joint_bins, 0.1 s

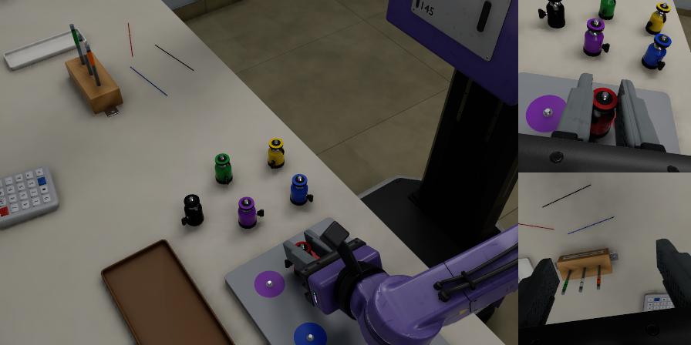R joints 130 39 72 66 60 141 152, 552 -294 289, 0 0 -100, 0 100 0, 94. L joints 104 45 53 65 24 -85 101, 603 202 67, -2 -90 -44, -100 2 0, 25. Torso joints 661. Camera 889 560 741, -35 -57 -75, -84 54 -2

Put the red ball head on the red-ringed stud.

128 128 128 128 128 128 128 255 137 125 122 132 115 133 135 63 128
